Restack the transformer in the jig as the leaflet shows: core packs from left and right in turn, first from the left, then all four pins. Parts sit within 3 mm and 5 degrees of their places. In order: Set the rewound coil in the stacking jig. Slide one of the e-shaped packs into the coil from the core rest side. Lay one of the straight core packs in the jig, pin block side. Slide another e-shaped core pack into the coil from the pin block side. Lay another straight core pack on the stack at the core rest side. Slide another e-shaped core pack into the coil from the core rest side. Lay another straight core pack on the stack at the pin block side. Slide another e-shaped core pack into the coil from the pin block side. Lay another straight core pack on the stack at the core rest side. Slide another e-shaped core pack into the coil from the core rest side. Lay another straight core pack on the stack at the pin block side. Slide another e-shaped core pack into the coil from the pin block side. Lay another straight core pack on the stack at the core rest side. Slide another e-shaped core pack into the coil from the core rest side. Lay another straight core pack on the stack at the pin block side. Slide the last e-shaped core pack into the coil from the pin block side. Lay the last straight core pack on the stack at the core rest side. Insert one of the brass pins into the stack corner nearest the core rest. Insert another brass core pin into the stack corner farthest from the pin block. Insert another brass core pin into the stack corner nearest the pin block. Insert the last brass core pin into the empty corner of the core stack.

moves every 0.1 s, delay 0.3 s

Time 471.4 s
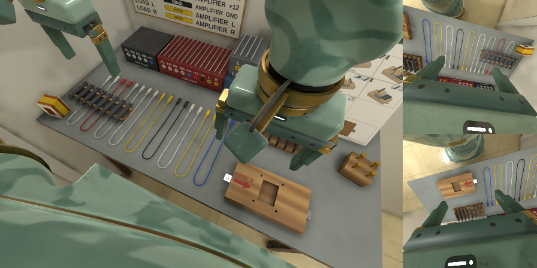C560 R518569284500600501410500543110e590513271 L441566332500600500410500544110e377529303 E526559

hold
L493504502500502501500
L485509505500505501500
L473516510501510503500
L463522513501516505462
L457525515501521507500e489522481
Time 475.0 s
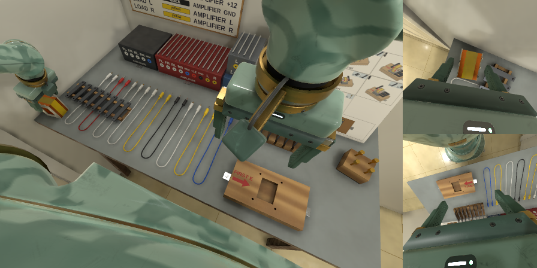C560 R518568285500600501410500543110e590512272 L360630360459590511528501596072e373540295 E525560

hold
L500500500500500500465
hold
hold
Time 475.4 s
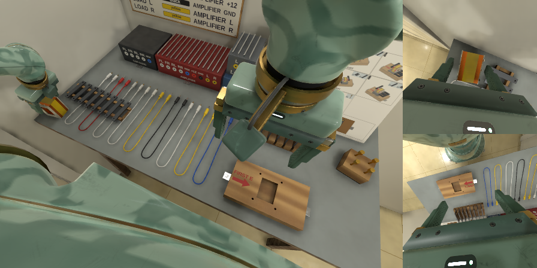C560 R518568285500600501410500543110e590512272 L359632360459590511528501596072e373540296 E525560

hold
hold
hold
R506504503500502501500 L501495499
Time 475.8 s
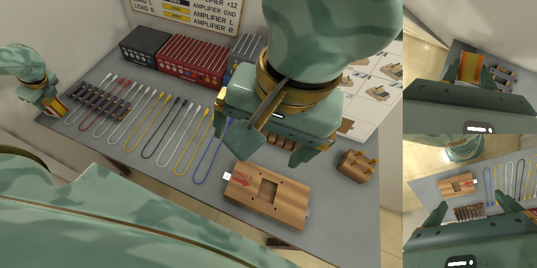C560 R518568285500600501410500543110e590512272 L359632360459590511528501596046e373540296 E525560

R513509506501504503500 L504489499
R523516510502510506500 L514482498
R532521515503515509500 L526478497
R537525518503520512500 L539478494
R539526520503523514500 L549482492
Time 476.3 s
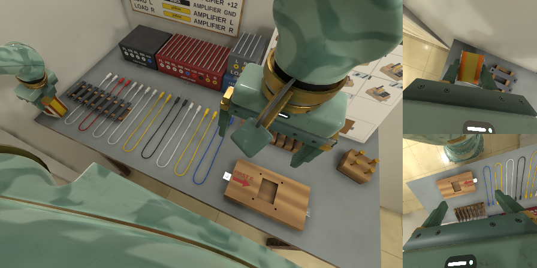C560 R521570286498600501411498545110e594514270 L360630360459591511528501596046e373540294 E525560

R539526520502524515500 L553487490499503499500
R539526520501524516500 L555489489498507498500
R538525520500524516500 L556491488498511498500
R538525520499523516500 L556492487497513498500
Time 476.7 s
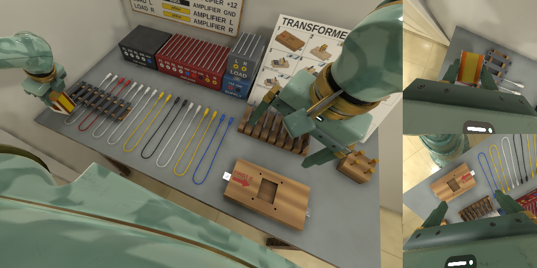C560 R535581294482598508429482568110e611528258 L375622358459590511528501596046e372540293 E525560

R539526520497522517500 L556493486497515497500
R539526520496522518500 L556493486497517496500
R539526520496521518500 L556493484497518497500
R538526520495521519500 L555493483498518497500
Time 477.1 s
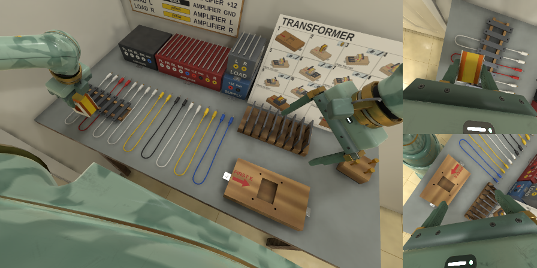C560 R552592304463591517464469588110e622544240 L399619353463592514541503591046e374539297 E525560

R537527520493520520500 L555494482498518497500
R537527520492519520500 L555495481498518497500e522496528
R535528519492517520500 L554495481499518498500e526496530
R533529518492515519500 L553494481499518498500e529498530
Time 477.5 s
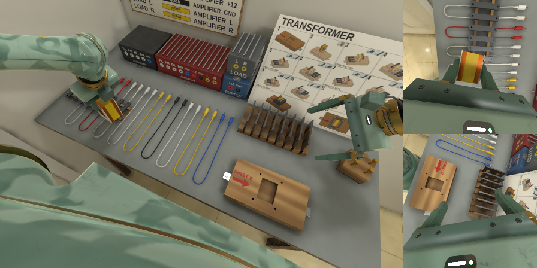C560 R571605314443578526507473596110e624557229 L425616346473594520566503575046e380539307 E525560

R526531516493512516500 L553495479499518498500e535499531
R518531513495509512500 L553495479500518498500e539498531
R509526509497505506500 L553495478500518498500
R501519505 L552496477500518498500
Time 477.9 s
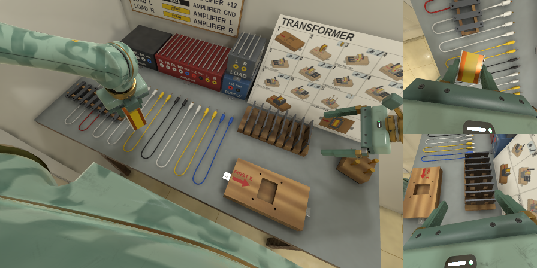C560 R584616321430564532533490594110e620564232 L446615339481595523582503557046e389538317 E525560

R498511502500500500500 L552496475501518498500
R498505501 L552496475501518498500
L552496475502518499500
L551496474502518499500
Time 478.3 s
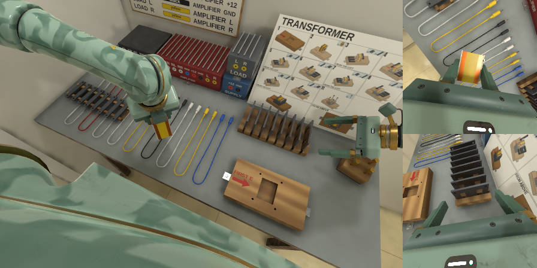C560 R589628325426558534542500591110e614571239 L469614330490596528594500533046e408538330 E525560

L551497473502518499500
L551497472503518499500
L550497472504517499500
L549497471504517500500
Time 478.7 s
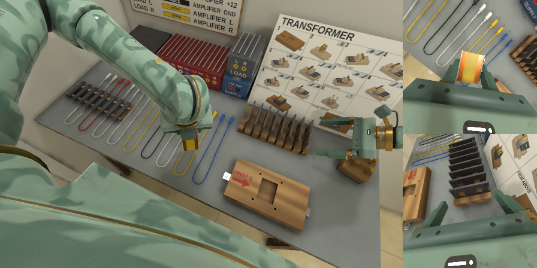C560 R589630325426558534542500591110e613572240 L494612317501595532600498503046e440539338 E525560

L549498470504517500500
L548499469504516499500
L547501468504514499500e549511479
L546502468503512500500e547512475
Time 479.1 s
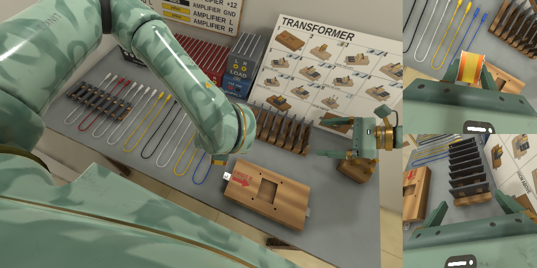C560 R589629325426558534542500591110e613572240 L513612307508593536598499480046e460539336 E525560

L541507469502508500500
L534511473501504499500
L523513482
L512513490
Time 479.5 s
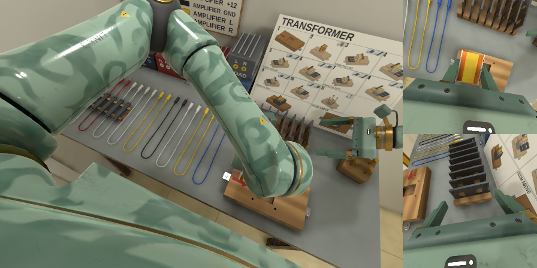C560 R589630325426558534542500591110e613572240 L536614292516591538591501459046e486544324 E525560

L505509496
L501504498
L500501500
hold
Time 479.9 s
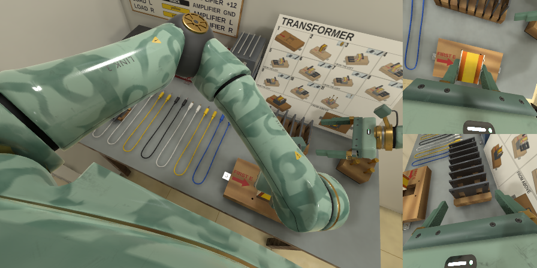C560 R589629325426558534542500591110e613572240 L544620286518591538590501457046e492549319 E525560

hold
L499498499
hold
hold
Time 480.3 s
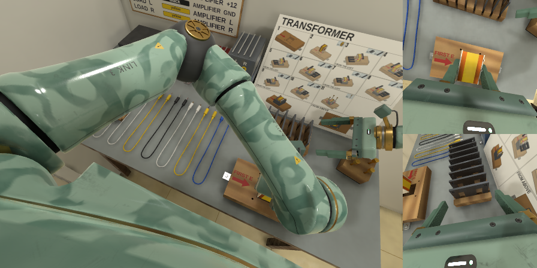C560 R589629325426558534542500591110e613572240 L545621285518591538590500457046e492550318 E525560

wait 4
R499499499
hold
hold
R500499500
hold
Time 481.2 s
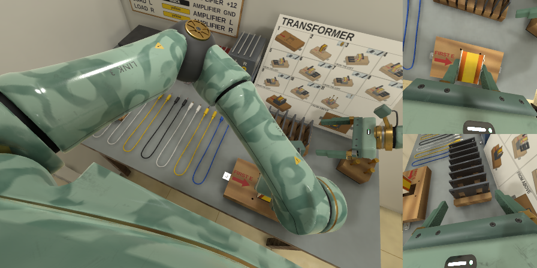C560 R589629325426558534542500591110e613572240 L544621285518591538590500457046e492550318 E525560

R497501501 L500499500
R495503502500500501500 L500500500
R492505504 L500501500
R490507505 L500502500
R490507505 L501503501
R491506503 L501504501
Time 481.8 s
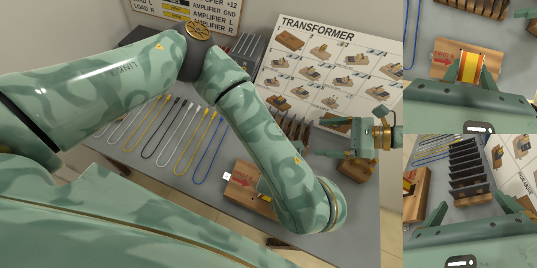C560 R588630326425557534542500591110e612573241 L545622285518591538590500457046e492550318 E525560

R494504502499500501500 L500505500
R497502501 L499506499
R499501500500500500500 L499507499
R500500499500500500475 L500506499
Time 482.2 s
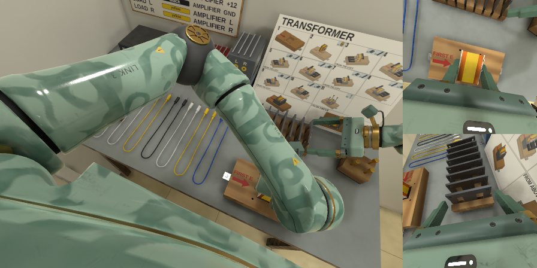C560 R584633328425557534542500591110e610574243 L545624286518591538590501457046e492552318 E525560

L500504499
hold
L499499500
hold
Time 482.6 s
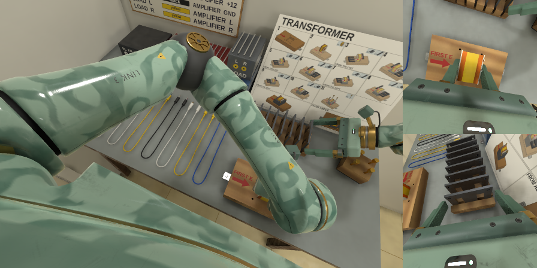C560 R583634328425557534542501591110e609575244 L545627286518591538590500457046e492554318 E525560

hold
hold
hold
L500498499
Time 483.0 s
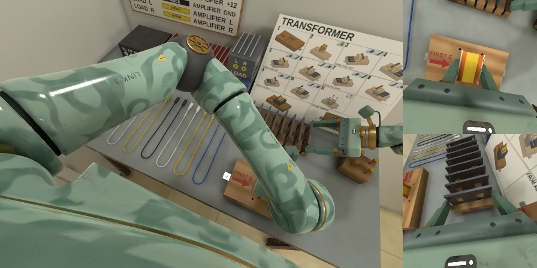C560 R583634328425557534542501591095e609574244 L545628286518591538590500457046e492555318 E525560

hold
L499498499
L499498499
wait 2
L500499500501500500516
hold
L499500499
L499500499
hold
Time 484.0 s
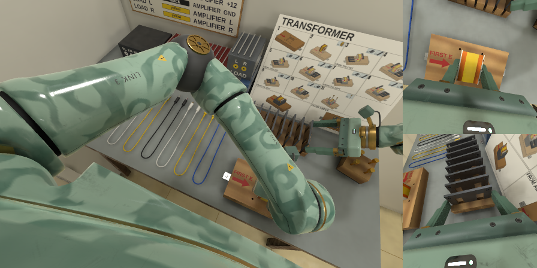C560 R583634328425557534542501591095e609574244 L545628286518590539590501457060e492555317 E525560

hold
R499495500 L499494500
R499490500 L498488500
R500481500 L492481504499499500500
